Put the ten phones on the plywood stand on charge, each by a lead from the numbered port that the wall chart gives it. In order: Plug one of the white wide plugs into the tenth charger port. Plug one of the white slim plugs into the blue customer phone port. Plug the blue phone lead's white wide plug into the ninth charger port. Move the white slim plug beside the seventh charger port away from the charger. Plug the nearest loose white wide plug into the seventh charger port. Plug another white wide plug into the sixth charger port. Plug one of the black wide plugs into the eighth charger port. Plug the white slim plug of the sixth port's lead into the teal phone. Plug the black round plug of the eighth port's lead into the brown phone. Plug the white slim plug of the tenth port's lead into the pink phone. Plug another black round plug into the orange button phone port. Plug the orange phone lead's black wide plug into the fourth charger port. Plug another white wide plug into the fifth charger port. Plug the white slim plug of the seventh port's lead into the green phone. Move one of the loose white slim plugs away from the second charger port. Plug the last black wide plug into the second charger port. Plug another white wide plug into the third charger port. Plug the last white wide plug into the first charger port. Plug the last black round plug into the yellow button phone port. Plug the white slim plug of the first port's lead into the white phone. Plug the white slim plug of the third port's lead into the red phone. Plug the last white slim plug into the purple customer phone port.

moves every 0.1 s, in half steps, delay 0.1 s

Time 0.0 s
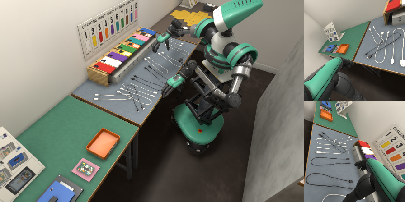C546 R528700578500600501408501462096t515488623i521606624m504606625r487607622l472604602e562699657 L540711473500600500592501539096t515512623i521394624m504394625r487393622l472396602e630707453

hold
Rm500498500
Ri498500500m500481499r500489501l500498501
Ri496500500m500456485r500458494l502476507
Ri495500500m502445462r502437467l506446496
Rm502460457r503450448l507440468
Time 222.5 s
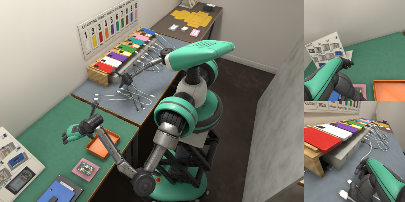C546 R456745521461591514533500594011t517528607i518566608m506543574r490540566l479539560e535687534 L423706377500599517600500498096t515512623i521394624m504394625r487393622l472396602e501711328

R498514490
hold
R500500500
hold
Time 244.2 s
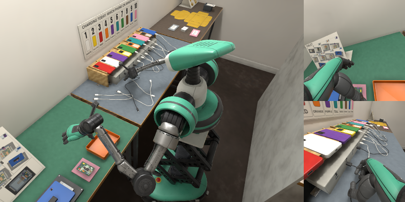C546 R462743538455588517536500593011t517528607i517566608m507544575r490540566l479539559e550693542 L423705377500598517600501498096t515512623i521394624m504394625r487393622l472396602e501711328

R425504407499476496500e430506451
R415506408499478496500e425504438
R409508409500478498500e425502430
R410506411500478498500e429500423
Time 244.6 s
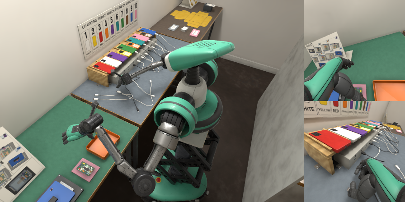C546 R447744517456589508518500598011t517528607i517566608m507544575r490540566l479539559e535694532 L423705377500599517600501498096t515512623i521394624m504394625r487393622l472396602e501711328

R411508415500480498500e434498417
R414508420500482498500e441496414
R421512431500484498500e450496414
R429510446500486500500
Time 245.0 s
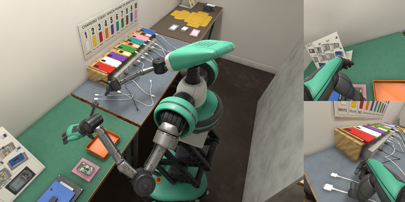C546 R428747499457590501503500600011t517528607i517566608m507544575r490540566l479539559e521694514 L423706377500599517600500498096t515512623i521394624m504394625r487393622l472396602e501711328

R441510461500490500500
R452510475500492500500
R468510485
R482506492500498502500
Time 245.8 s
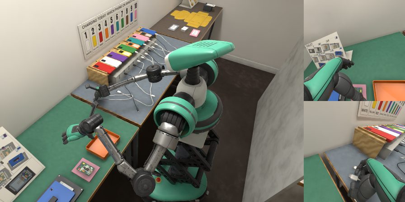C546 R412750488458591497494500600011t517528607i517566608m507544575r490540566l479539559e513692493 L423706377500598517600501498096t515512623i521394624m504394625r487393622l472396602e501711328

hold
R501504506504500501500
R503510512511500501500
R504516516515500501500
R504522517517500502500
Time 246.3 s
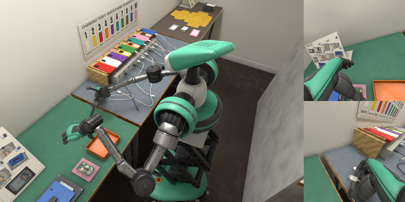C546 R412752490457590502494495600011t517528607i517566608m507544575r490540566l479539559e513693493 L423706377500598517600500498096t515512623i521394624m504394625r487393622l472396602e501711328

R503524514513500501500
R503522505506500500500
R502516500
R501514498
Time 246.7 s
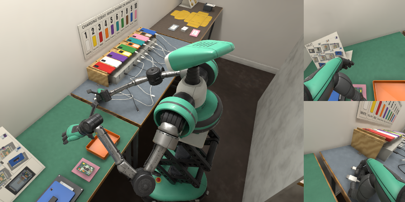C546 R413756492457590509494487599011t517528607i517566608m507544575r490540566l479539559e513695490 L423706377500598517600500498096t515512623i521394624m504394625r487393622l472396602e501711328

R500508492496500499500
R501504487489500499500
R502504483485500499500
R502506485484500500500t499498501
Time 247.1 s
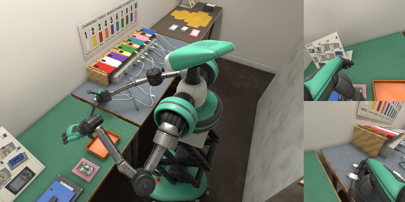C546 R413758490457590504494492600010t518530606i517566608m507544575r490540566l479539559e513696489 L423705377500598517600501497096t515512623i521394624m504394625r487393622l472396602e501711328

R502506491487500499500t499497501
hold
R500506498498498499500t499496501
hold
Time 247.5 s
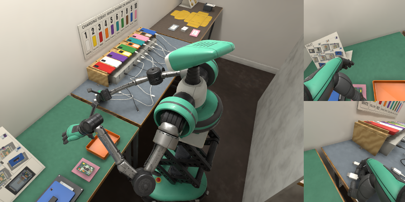C546 R413758488457590498494499600010t518530606i517566608m507544575r490540566l479539559e514696491 L423705377500598517600501497096t515512623i521394624m504394625r487393622l472396602e501711328

Rt499496502
Rt499497501
R500504498t500502500i501497499m500500499r500500499
R500500502500494500500t500508498i501492497m500500497r500500497l500501498
R500498506500488500500t501514495i503486494l501500497
Rt501516493i502486493m500500497r500500497l501501497
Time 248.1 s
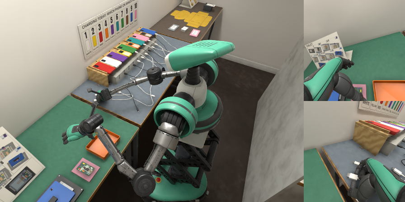C546 R413758488458591496491500600007t518531605i518563606m507544573r490540565l479539559e514697493 L423706377500598517600500498096t515512623i521394624m504394625r487393622l472396602e501711328

R500498502500496500500t501510496i502490496m500500497r500500497l501501498
R502500500t500506498i501494498m500500497r500500497l500500498
R500502500t500504498m500500497r500500497l500500498
R500506500t500504497m500500497r500500497l500500498
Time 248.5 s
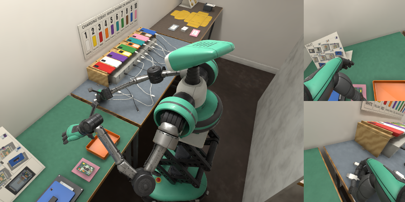C546 R413758489458591495487500599003t519534606i519561607m507544569r490540561l479540555e515697496 L423705377500598517600501498096t515512623i521394624m504394625r487393622l472396602e501711328

R500508500t500505497m500500497l500501498
R500500500t500507496i501492496m500500497r500501498l500501498
R502488500t500509496i502491496m500500497r500501498l500501498e498490509
R510476500500504500500t500511495i502489495m500501498e501486522
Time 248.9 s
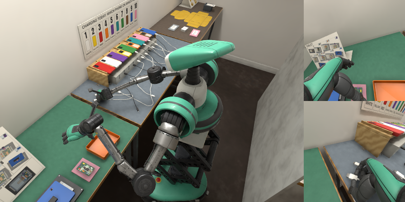C546 R413758489458591495487500599004t519534605i518561606m507544565r490540558l479541552e515697495 L423705377500598517600501498096t515512623i521394624m504394625r487393622l472396602e501711328

R523466501500506500500t500507497i501493497m500501498r500501499l500501499e506488533
R541460500498510500500t500505498i501494497e512492547
R558452500498514500500t500507497i501492496r499501499e515490554
R570452501500518500500t501509496i502491495r499501499
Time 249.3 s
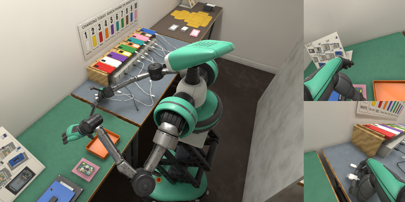C546 R418752489458591496492500600004t518534605i518561607m507545563r490542556l478542551e516694503 L423705377500598517600501497096t515512623i521394624m504394625r487393622l472396602e501711328

R574452506500520500500t501511494i502489493
R572460525500518498500t501513493i503488492r500501500
R567470547500518498500t501514492i503486491
R560484576500518498500i503486492e539496565
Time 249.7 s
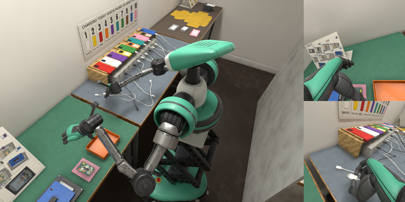C546 R431743490457590501503500600004t518534605i518561607m507545563r490542556l478542551e521693515 L423706377500598517600500497096t515512623i521394624m504394625r487393622l472396602e501711328

R555492596500516498500t501516492i501484491e548492568
R553496606500516498500t501517492e556494568
R554496608500516500500t501515493i498486492e561494563
R556500608500516500500t501510495i499489494r500501499e562494559
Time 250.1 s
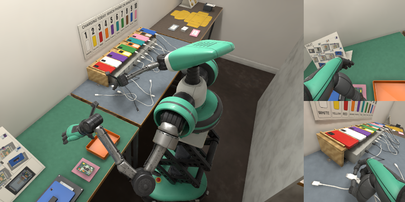C546 R446739510458590507517500599003t518534606i521560607m507545563r490543556l478542551e531692529 L423705377500598517600501497096t515512623i521394624m504394625r487393622l472396602e501711328

R554496608500516500500t501507497i500492496m500501499e563492552
R554498608500516498500t501507496m500501500e563492546
R553498606501516498500e564488540
R553496606502516500500e563486536
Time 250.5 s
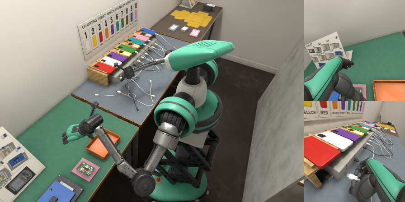C546 R456739531458590511527501596004t518534606i518560608m507545562r490544556l478542551e546691541 L423706377500598517600500497096t515512623i521394624m504394625r487393622l472396602e501711328

R551496607500516500500e562486532
R548500601500516500500e556490525
R541506591500514500500e546492518
R528518571500510500500
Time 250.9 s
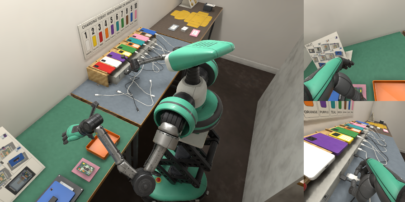C546 R469739557461590517539500592004t518533606i518560608m507546562r490544555l478542551e559688548 L423706377500598517600500497096t515512623i521394624m504394625r487393622l472396602e501711328

R514530554502508500500
R501538537502506500500
R494538526500504500500t501508496i502491495
R496530517t501510495i502490494m500499500
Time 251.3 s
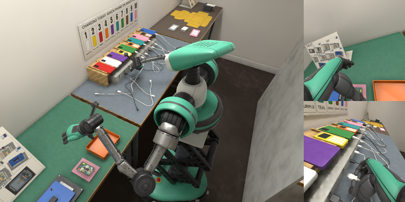C546 R473744569462590519545500589004t518533606i518560608m507546562r490544555l478542551e562689548 L423705377500598517600501498096t515512623i521394624m504394625r487393622l472396602e501711328

R499518511500502500500t501508496i502492495
R499508504t500508497i501492496
hold
hold
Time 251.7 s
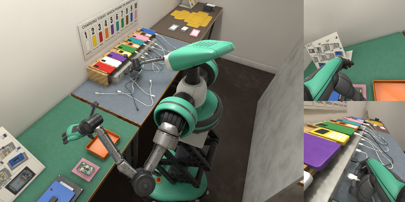C546 R472749572462591520547500589004t518533606i518560607m507545562r490544555l478542551e561691548 L423705377500598517600501498096t515512623i521394624m504394625r487393622l472396602e501711328

hold
hold
hold
hold
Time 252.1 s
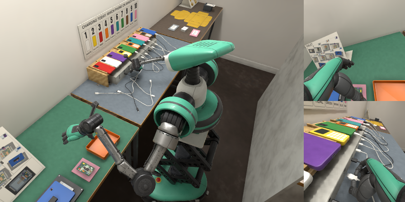C546 R472749572462590520547500589004t518533606i518560607m507545562r490544555l478542551e561691548 L423706377500598517600500498096t515512623i521394624m504394625r487393622l472396602e501711328

hold
hold
hold
hold
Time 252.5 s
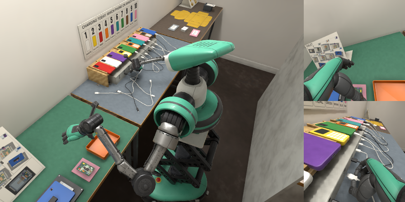C546 R472749572462590520547500589004t518533606i518560607m507545562r490544555l478542551e561691548 L423706377500598517600501498096t515512623i521394624m504394625r487393622l472396602e501711328

R498498500502498500500
R494496500503496497500
R492496502
R495498503500500500500
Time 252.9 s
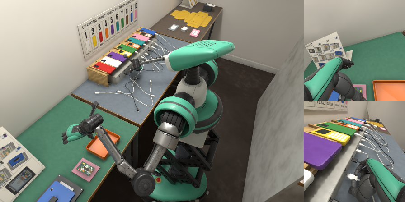C546 R471749572463591520545499589004t518533606i518560607m507545562r490544555l478542551e561691547 L423705377500598517600501498096t515512623i521394624m504394625r487393622l472396602e501711328

R495498503
R495498503
R495500503
R497502503
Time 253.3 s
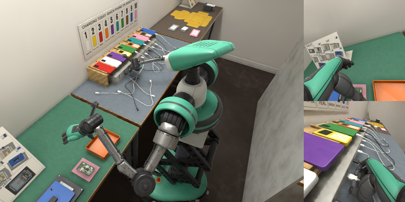C546 R470749573463591520545499589004t518533606i518560607m507545562r490544555l478542551e560691547 L423706377500598517600501498096t515512623i521394624m504394625r487393622l472396602e501711328

R496502501500502500500
R494500500500506500500t502509496i502490495
R490498500500508500500t502511495i502489494
R490498502500508500500t502513494i503487493
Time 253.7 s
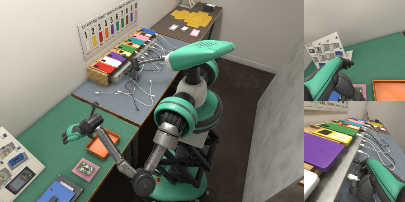C546 R470749573463591521547499588004t517533606i518560607m507545562r490544555l478542551e558691546 L423705377500598517600501497096t515512623i521394624m504394625r487393622l472396602e501711328

Rt502515492i503486491
Rt503516491i503484490
Rt503516491i501483489
R494500501
